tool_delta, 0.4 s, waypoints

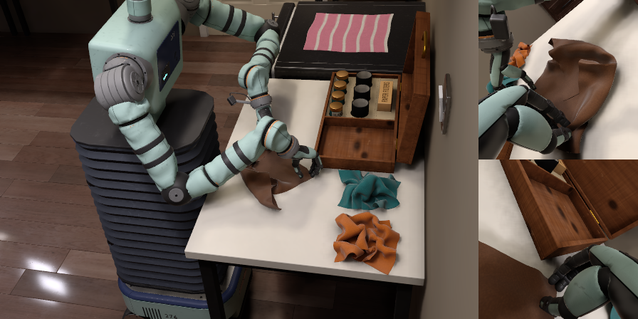R 81 1074 1255, 0 100 0, 97 0 25, 17, tips 13 24 104, 18 53 105, 4 54 105. L -22 1065 1388, 0 100 0, -38 0 93, 0, tips 14 -36 103, 18 -47 105, 3 -45 104. Base. Camera 1087, -6 62 78, 100 10 0

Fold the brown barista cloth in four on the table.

R500500504500500500483t502515496i499491498m500494498 L500500500500500500500t503476487i498520490m501507496 B500500500
